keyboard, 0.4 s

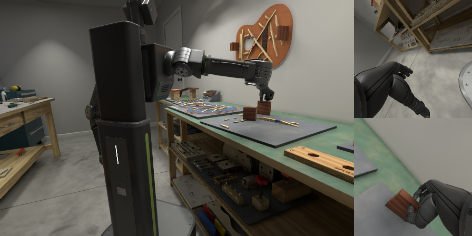R 531 174 1084, 0 100 0, 86 0 51, 5, tips 15 26 90, 16 50 91, 6 37 54, -8 34 49, -18 34 44. L -393 599 1055, -2 100 7, -23 7 -97, 81, tips 13 10 103, 18 -89 104, 3 -90 105, -11 -90 102, -24 -88 86. Base. Camera 1035, -1 22 98, 100 5 0

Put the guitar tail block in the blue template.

R> a2 r8 q1 x5 middle 0 1 -1 ring 0 1 -1
